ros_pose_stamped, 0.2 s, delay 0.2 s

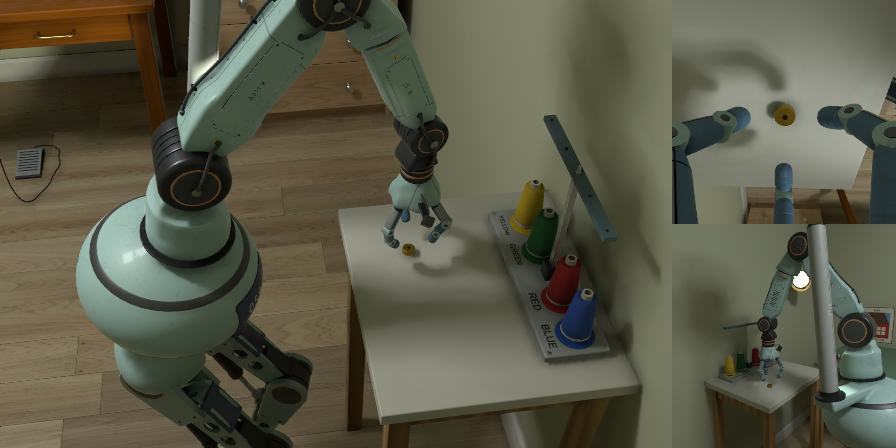R 320 171 58, 0 0 -100, -99 13 0, 66, tips 0 -41 144, 36 21 144, -36 20 144. Base. Camera 405 -953 1198, -14 69 -71, 98 20 0
pose: {position: {x: 0.3203, y: 0.1707, z: 0.0581}, orientation: {x: 0.659, y: -0.752, z: 0.001, w: 0.001}}
gripper: {position: 0.0662}
thumb: {thumb_x: 0.0000, thumb_y: -0.0412, thumb_z: 0.1435}
index: {index_x: 0.0357, index_y: 0.0205, index_z: 0.1438}
middle: {middle_x: -0.0355, middle_y: 0.0202, middle_z: 0.1439}
base: {forward: 0.0000, left: 0.0000, turn_left: 0.000}

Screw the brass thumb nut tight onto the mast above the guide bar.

pose: {position: {x: 0.3186, y: 0.1704, z: 0.0508}, orientation: {x: 0.675, y: -0.738, z: 0.002, w: 0.000}}
gripper: {position: 0.0666}
thumb: {thumb_x: 0.0000, thumb_y: -0.0415, thumb_z: 0.1437}
index: {index_x: 0.0362, index_y: 0.0203, index_z: 0.1439}
middle: {middle_x: -0.0359, middle_y: 0.0203, middle_z: 0.1439}
